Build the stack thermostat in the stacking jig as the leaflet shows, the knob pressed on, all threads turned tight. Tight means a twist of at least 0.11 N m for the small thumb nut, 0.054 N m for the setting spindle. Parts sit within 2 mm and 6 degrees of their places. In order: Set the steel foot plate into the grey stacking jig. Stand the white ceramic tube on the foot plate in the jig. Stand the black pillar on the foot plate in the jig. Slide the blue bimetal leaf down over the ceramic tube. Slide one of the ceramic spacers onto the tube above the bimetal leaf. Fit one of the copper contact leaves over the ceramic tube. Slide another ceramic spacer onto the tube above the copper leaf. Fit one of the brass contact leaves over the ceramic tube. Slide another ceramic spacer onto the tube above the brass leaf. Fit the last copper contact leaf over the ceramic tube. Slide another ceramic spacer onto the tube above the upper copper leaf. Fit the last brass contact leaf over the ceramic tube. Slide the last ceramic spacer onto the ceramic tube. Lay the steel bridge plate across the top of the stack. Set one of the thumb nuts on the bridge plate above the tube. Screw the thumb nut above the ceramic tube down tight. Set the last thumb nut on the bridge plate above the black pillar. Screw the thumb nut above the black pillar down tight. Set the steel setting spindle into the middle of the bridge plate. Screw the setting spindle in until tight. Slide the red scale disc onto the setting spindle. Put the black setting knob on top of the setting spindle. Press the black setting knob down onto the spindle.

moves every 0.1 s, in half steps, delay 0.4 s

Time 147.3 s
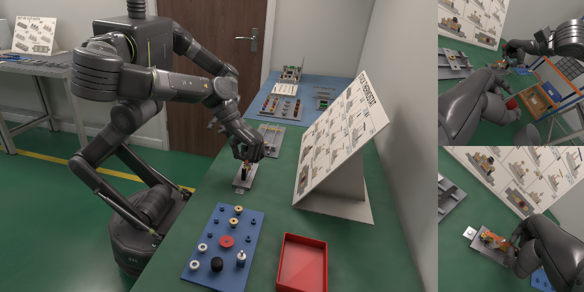C530 R520611414495598483593499464000t517535606i519555608m506543569r490541561l479540555e437539389 L496605459434521428426500568019t515477625i515429625m506456574r490460566l479461560e507594588

R498498499
R499500502
R499502502503500500500e502496501
R499502502507500497500
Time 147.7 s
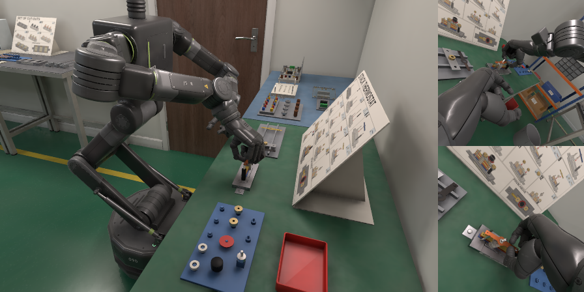C530 R520611414495598483593498464000t517535606i519555608m506543569r490541561l479540555e436539388 L496605458434521428426500568019t515477625i515429625m506456574r490460566l479461560e507594588

R499500502510500497500
hold
hold
Rt501502499r500500499
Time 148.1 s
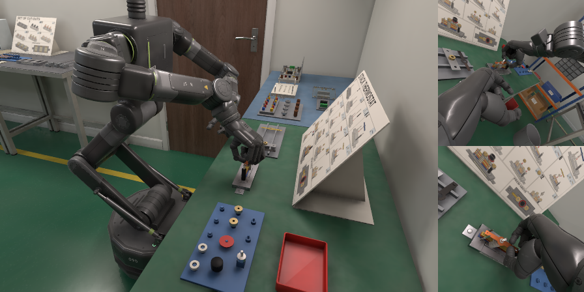C530 R520612414495599484593499464000t517535606i519555608m506543569r490541561l479540555e436539388 L496605459434521428426500568019t515477625i515429625m506456574r490460566l479461560e506594588

hold
hold
R499504502507500497500
R499510502512500497500
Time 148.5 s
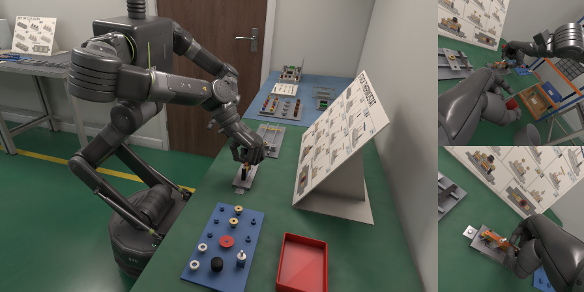C530 R520612414496599488593499464000t517535606i519555608m506543569r490541561l479540555e435539388 L496605459434521428426500568019t515477625i515429625m506456574r490460566l479461560e506594588

R497514500512500497500
R499512502508500499500
Rt500501500i500499500
R499498502t500499500i500501500
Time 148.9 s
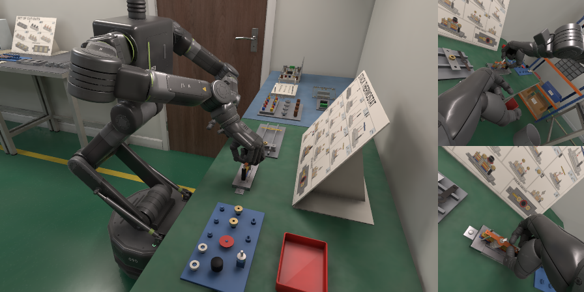C530 R520613414497599490593499464000t518535606i519555608m506543569r490541560l479540555e434539388 L496605459434521428426500568019t515477625i515429625m506456574r490460566l479461560e507594588

Rt500498500i500502500
Rt500497500i500503500
R499488502t500496500i499505500m500500501r500500501
R499474502501500498500t500496500i499507500m500500502r500500502l500500502
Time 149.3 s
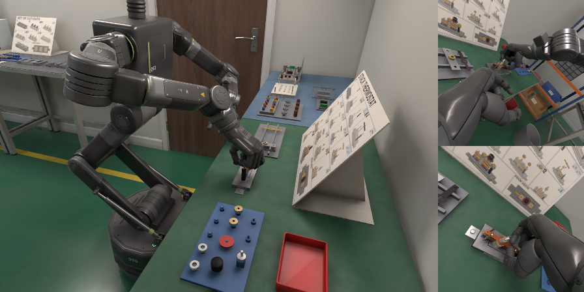C530 R520615414498600495593500464000t517535606i519555608m506543569r490541560l479540555e433541387 L496605459434521428426500568019t515477625i515429625m506456574r490460566l479461560e507594588

R499448502504500498500t500498501m500500502l500499503
R499430502507500497500m500500502r500500502
R499426502507500497500m500500502r500500502l500499502
R496442502506500499500m500500502e484478498
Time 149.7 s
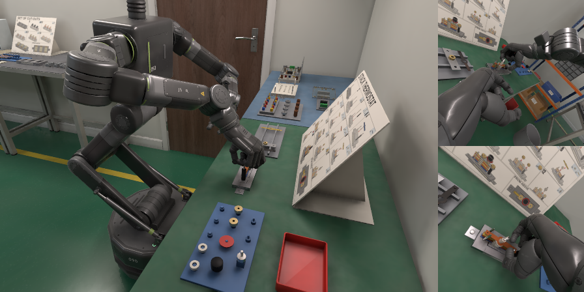C530 R520613414498600495593500464006t517531606i518561608m506543570r491541561l479540556e432541387 L496605459434521428426500568019t515477625i515429625m506456574r490460566l479461560e507594588

R498466503503500500500m500500502r499500502
Rm500500502
Rl501500501
Rr500499501
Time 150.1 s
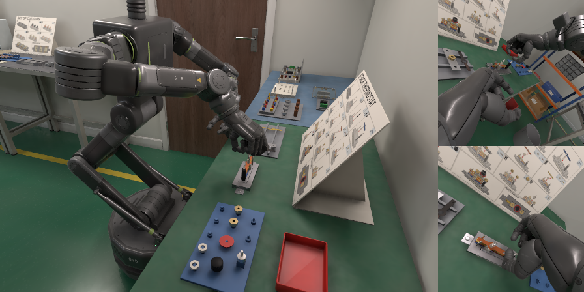C530 R520601414500600499593500464008t517530607i518564608m506543572r491541564l478539559e428537386 L495605459434521428426500568019t515477625i515429625m506456574r490460566l479461560e507594588

R499496502
Rt500500501i500501502m500500501
R499496502t501493509i499509511m499501512
Rt501478517i500524517m498512533
Rt498466515i503533513m499542546
Rt499468506i506526504m501554536
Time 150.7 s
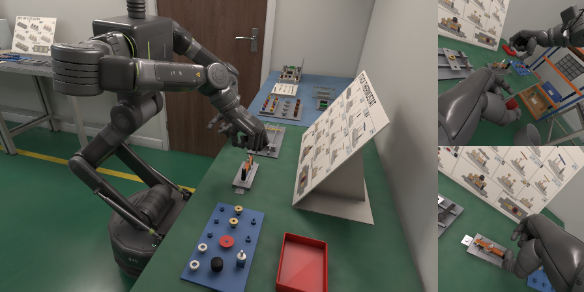C530 R520600414500600500593500464009t518530607i518564609m506543574r490540566l479539560e428536386 L496605459434521428426500568019t515477625i515429625m506456574r490460566l479461560e507593588

Rt497480499i506512499m502547515
Ri504507499m502526502
hold
hold
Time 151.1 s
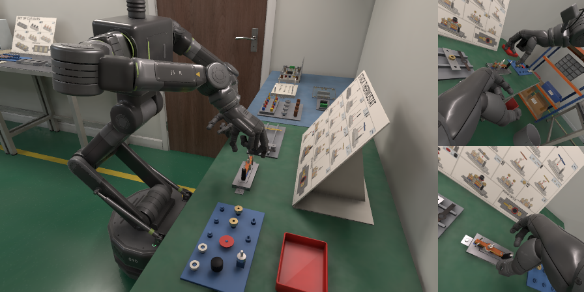C530 R520600414500600500593500464078t517496625i520599626m505580624r490540566l479539560e428536386 L496605459434521428426500568019t515477625i515429625m506456574r490460566l479461560e507593588

R497498498t500505501i500491501m500494499
R494496488t500511501i500485501m500488499
R487496473t500515501i500486501m500489500
R483496463t500513500i500488500m500488500
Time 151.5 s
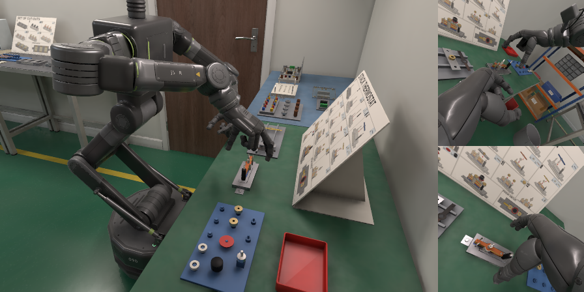C530 R520600414500600500593500464096t515488623i524605624m507606626r490540566l479539560e428536386 L496605459434521428426500568019t515477625i515429625m506456574r490460566l479461560e507593588

R476496448t500512500i500488500m500488500
R471494435500498500500t500513500i500489500m500488500
R466494424t500512500i500488500m500488500
R465496418500498500500t500510500i500488500m500488500
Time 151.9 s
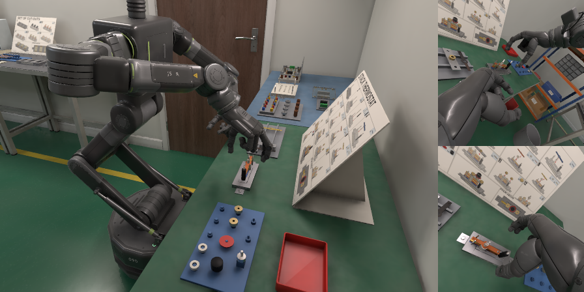C530 R518599409500600500593500464071t515503624i524588626m507592625r490540566l479539560e424537386 L496605459434521428426500568019t515477625i515429625m506456574r490460566l479461560e507593588

R464496417t500509500i500494500m500488500
R464496417500498500500t500509500i500495500m500495500
R465494418t500503500m500495500
R464494417498498499500t500503500
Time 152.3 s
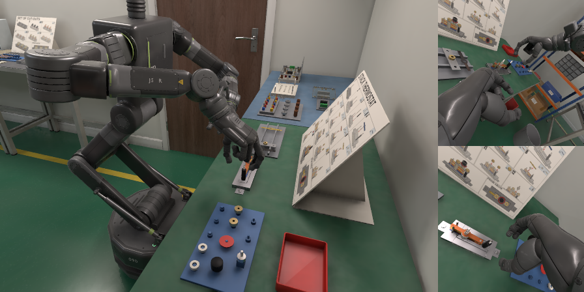C530 R512599396500600500594500465041t515518624i524572626m507576625r490540566l479539560e413539384 L496605458434521428426500568019t515477625i515429625m506456574r490460566l479461560e507593588

R464496417498498499500t500503499i499497499m500497499r500500499l500500499
R464496417t500502500i499500500m500499500r500501500l500500499
R465494418500498500500i500501500l501500500
R465494418r500500501l500500501
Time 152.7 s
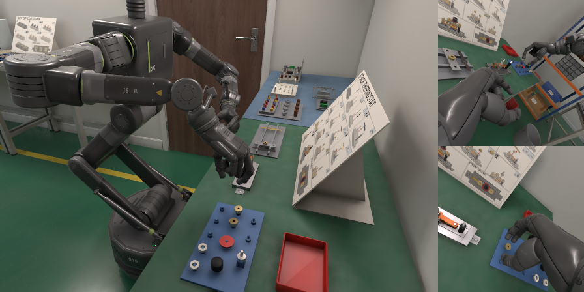C530 R505598379500600500594500466028t515525625i524567626m507568625r490540566l479539560e404542384 L496605459434521428426500568019t515477625i515429625m506456574r490460566l479461560e507593588

R465496418500498500500
R467496422
R472496433498498499500
R476498448
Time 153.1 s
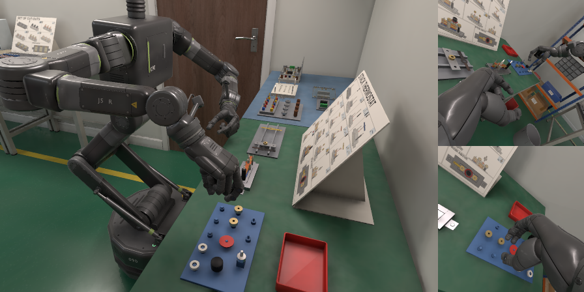C530 R498598363500600500595500467025t515527624i524567625m507567625r490540566l479539560e399543385 L496605459434521428426500568019t515477625i515429625m506456574r490460566l479461560e507593588

R483502463
R489508475
R494520488
R496528495499498502500
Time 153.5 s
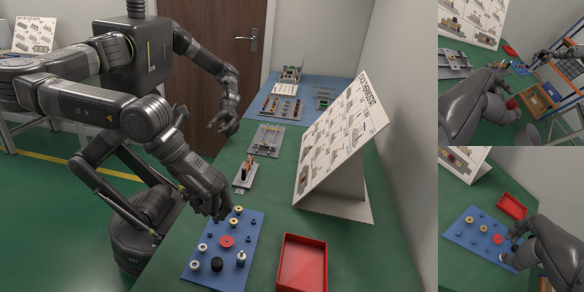C530 R493598350500600500595500469025t515527625i524567625m507567625r490540566l478539560e398544385 L496605458434521428426500568019t515477625i515429625m506456574r490460566l479461560e507593588

R497528500
R500518500
R499510502
hold
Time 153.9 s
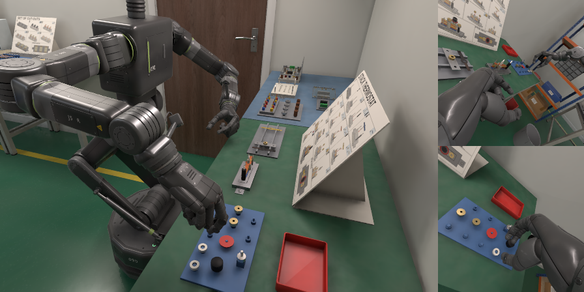C530 R491602346500600500595500469025t515527625i524567625m507567625r490540566l478539560e398544385 L496605459434521428426500568019t515477625i515429625m506456574r490460566l479461560e507593588

hold
hold
R499508502
R499520502
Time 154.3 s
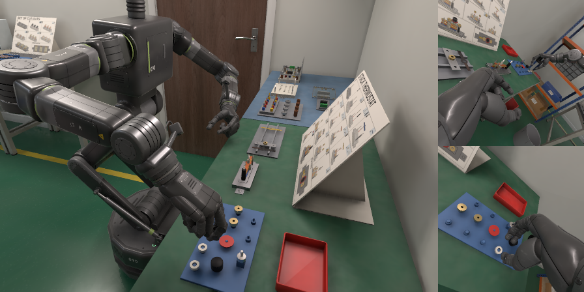C530 R491605345500600500595500469025t515527625i524567625m507567625r490540566l478539560e399544385 L496605459434521428426500568019t515477625i515429625m506456574r490460566l479461560e507593588

R499534502
R500538503
R500536503
R500530503
R499520502
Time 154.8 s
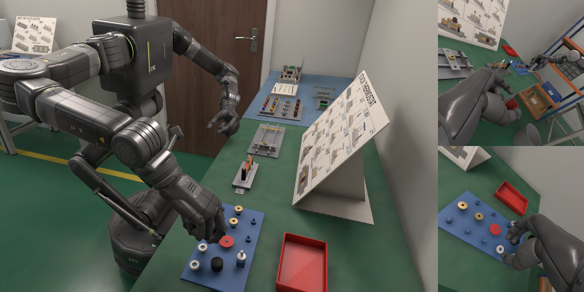C530 R491608345500600500595500469025t515527625i524567625m507567625r490540566l478539560e399545385 L496605459434521428426500568019t515477625i515429625m506456574r490460566l479461560e507593588

R499512502t500503500i500497500m500497500
R499506502t500506500i500495500m500495500
Ri500495500m500495500
Rt500505500i500495500m500495500
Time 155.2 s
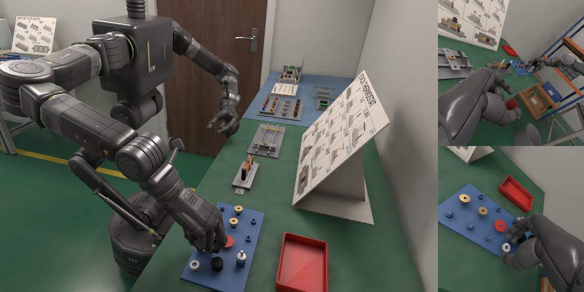C530 R491615345500600500595500469025t515527625i524567625m507567625r490540566l478539560e401546385 L496605459434521428426500568019t515477625i515429625m506456574r490460566l479461560e507593588

Rt500505500i500495500m500495500
Rt499500500i500494500m500499500
Rt500504499i500498499m500498499r500500499l500500499
Rt501508497m499497498r500500497l501500497
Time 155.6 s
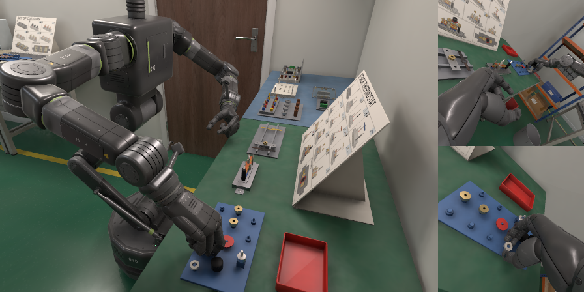C530 R491616345500600500595500469015t515532625i524562625m507562625r490540566l478539560e401546385 L496605459434521428426500568019t515477625i515429625m506456574r490460566l479461560e507593588

Rt501508498i499500499
R500492503t501505498m500498499r500500497l501500497
R500484503t500504499i499497499r500501497
R499474502l500501498
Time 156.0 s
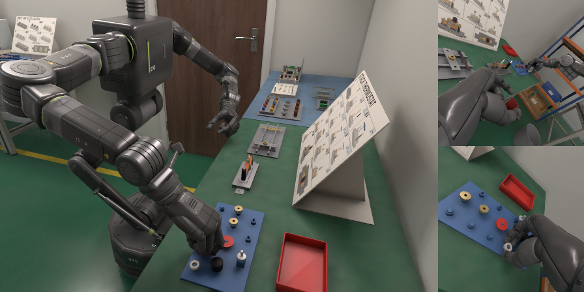C530 R491616345500600500595500469013t515533625i524560625m506560625r490540565l478539559e401546385 L496605459434521428426500568019t515477625i515429625m506456574r490460566l479461560e507593588

R498468503
R499466502
R500468503
R499478502
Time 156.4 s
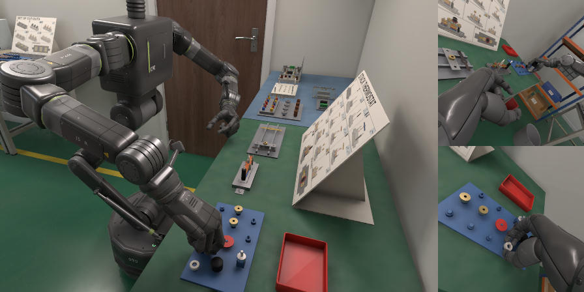C530 R491614345500600500595500469013t515533624i524560625m506561625r490541561l479539556e401546385 L496605459434521428426500568019t515477625i515429625m506456574r490460566l479461560e507593588

Rt500505499r500501499
hold
Rt501506499l500500499
Rm500497499
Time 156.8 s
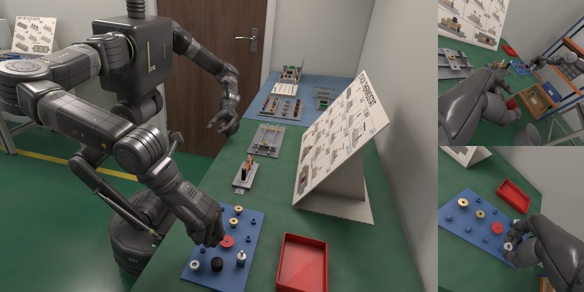C530 R491609345500600500595500469013t515533624i524560625m506561625r490541561l479540555e399545385 L495605459434521428426500568019t515477625i515429625m506456574r490460566l479461560e507593588

R503492510r500500499
R508486520t500506498
R516472546
R528458574
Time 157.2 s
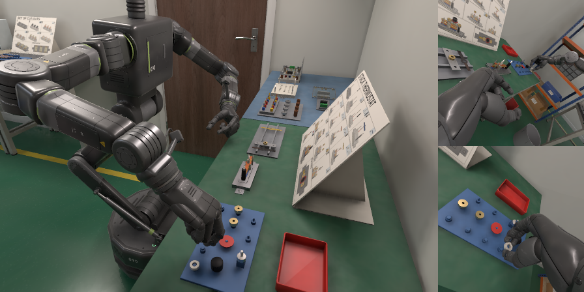C530 R491609345500600500595500469013t515533625i524560625m507561625r490542560l478540554e399545385 L496605459434521428426500568019t515477625i515429625m506456574r490460566l479461560e507593588

R539454602
R547460623
R550474632
R552484636e539488494
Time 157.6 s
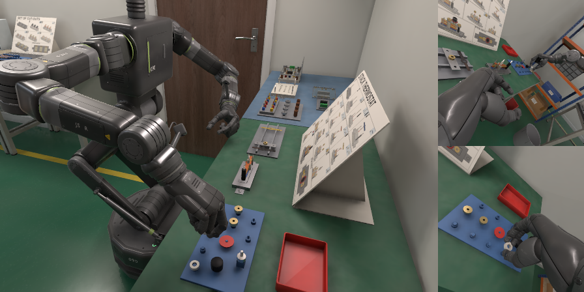C530 R494605353500600500595500469012t515533624i524560625m507561625r490542560l478540554e398545385 L495605458434521428426500568019t515477625i515429625m506456574r490460566l479461560e507593588

R553492639500500500500e554486497
R554492640e564484497
R553492642e580488501
R553492639500500500500e590486506
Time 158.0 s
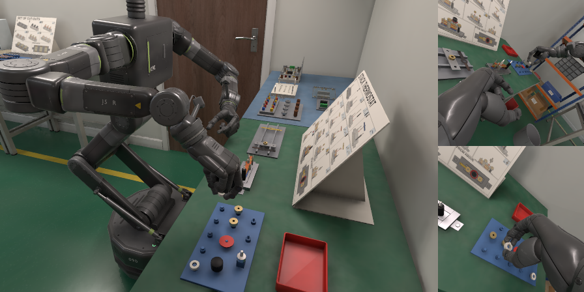C530 R504599376500600499595500469012t515533624i524560625m507561625r490542560l478540554e402544384 L496605459434521428426500568019t515477625i515429625m506456574r490460566l479461560e507593588

R548494628e593486511
R542498609
R529506583
R519518553
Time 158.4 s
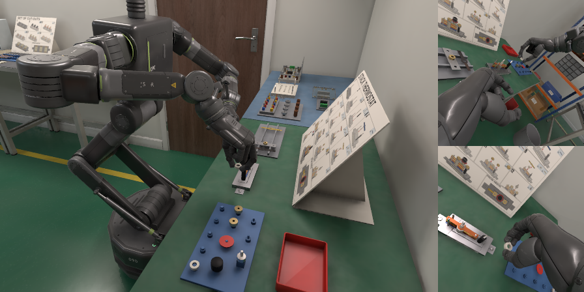C530 R514598402500600499595500469012t515533624i524560625m507561625r490542560l478540554e417541384 L496605459434521428426500568019t515477625i515429625m506456574r490460566l479461560e507593588

R507528527
R502532511
R499530504
R499526502
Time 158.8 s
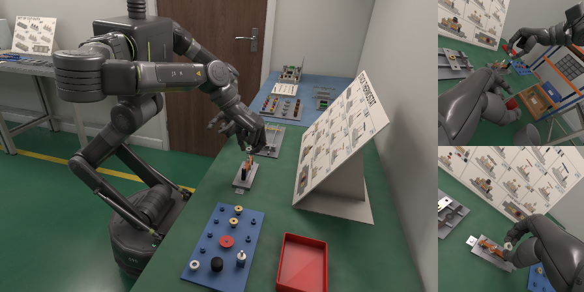C530 R521600419500600499595500469012t515533624i524560625m507561625r490542560l478540554e430540387 L496605459434521428426500568019t515477625i515429625m506456574r490460566l479461560e507594588

R499516502
R499506502498500499500
hold
hold
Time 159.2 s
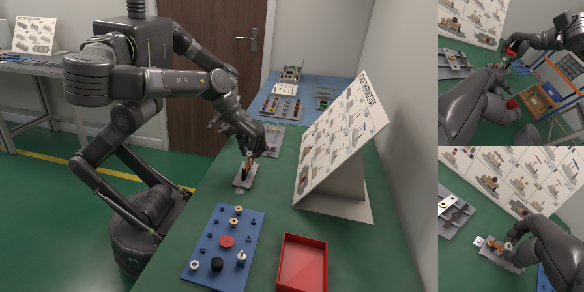C530 R521605420500600499595500469012t515533624i524560625m507561625r490542560l478540554e432541387 L496605458434521428426500568019t515477625i515429625m506456574r490460566l479461560e507594588

hold
R498498506492500501500
R497500508483500503500
R499500512479500505500
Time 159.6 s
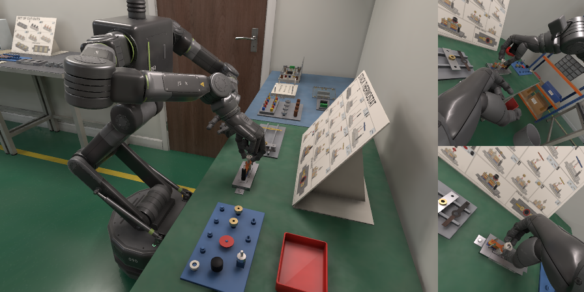C530 R521607420500600498595499469012t515533624i524560625m507561625r490542560l478540554e432543387 L496605459434521428426500568019t515477625i515429625m506456574r490460566l479461560e507594588

R500502507479500505500
R501500506486500505500
R499502502
hold
R497500498
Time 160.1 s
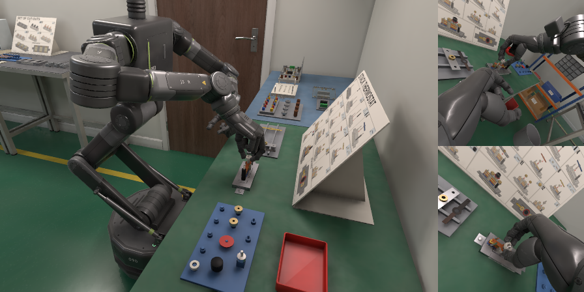C530 R521608421498599489595498470012t515533624i524560625m507561625r490542560l478540554e437542388 L496605459434521428426500568019t515477625i515429625m506456574r490460566l479461560e507594588

R497498498501500498500
R497498498504500498500
R498500499510500497500
R498500499515500496500
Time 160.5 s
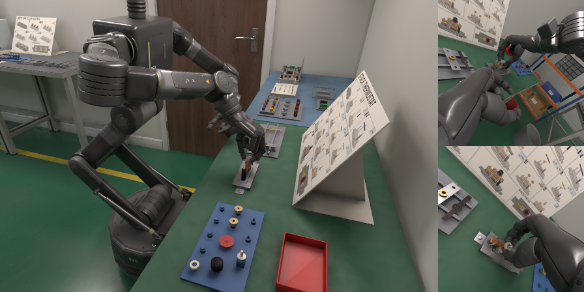C530 R521608421496599484595499470012t515533624i524560625m507561625r490542560l478540554e438542389 L496605459434521428426500568019t515477625i515429625m506456574r490460566l479461560e507594588

R498500499516500494500e476500492
R497498500516500494500
R499498502511500495500
hold
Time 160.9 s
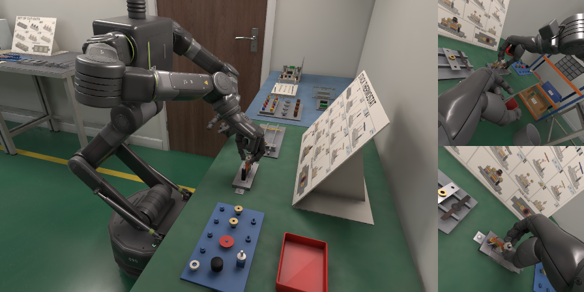C530 R521609420498599488595499470012t515533624i524560625m507561625r490542560l478540554e435543388 L496605459434521428426500568019t515477625i515429625m506456574r490460566l479461560e507594588

hold
Rt501506498m499496498r500500499l500501499
hold
R498500503
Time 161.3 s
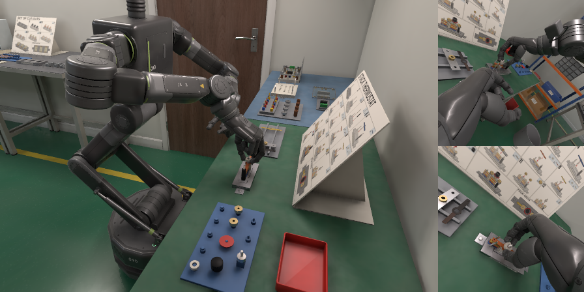C530 R521609420501600497595499469012t515533624i524560625m507561625r490542560l478540554e432543387 L496605458434521428426500568019t515477625i515429625m506456574r490460566l479461560e507593588

R498504503497500500500
R498508503
R498508503
Rt500503500i500499500m500498500
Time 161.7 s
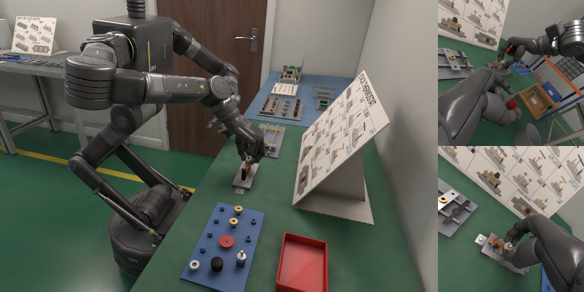C530 R521609420501600498595498469012t516533624i524560625m506560625r490542559l478541553e432543387 L496605459434521428426500568019t515477625i515429625m506456574r490460566l479461560e507593588

R499500502t499500500i500499500m500499500
Rt500499500i500501500m500501500
Rt500499500i500502500m500502500
R499492502t500498500i500503500m500503500
